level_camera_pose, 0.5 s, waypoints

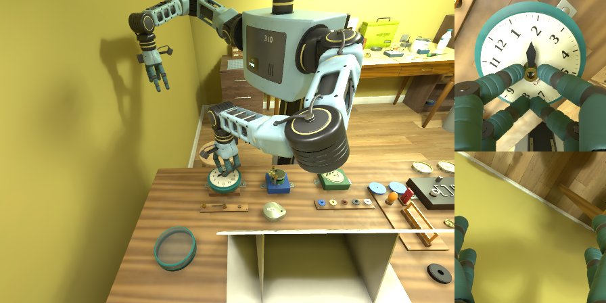R -317 326 879, 0 100 0, 49 0 -87, 112, tips 19 -66 131, 19 66 131, -19 66 131, -19 -66 131. L -33 521 530, 0 100 0, -59 0 81, 10, tips 19 13 131, 19 -12 131, -19 -7 131, -19 6 131. Base. Camera 1444, -4 64 77, 100 6 0
R421582470500600500549500413112t500500500i500500500m500500500r500500500 L492630382500600500441500581010t500500500i500500500m500500500r500500500 B500500500

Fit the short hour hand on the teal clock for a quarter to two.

L492632383500600500441500581000t500497499i500505498m500503499r500497499
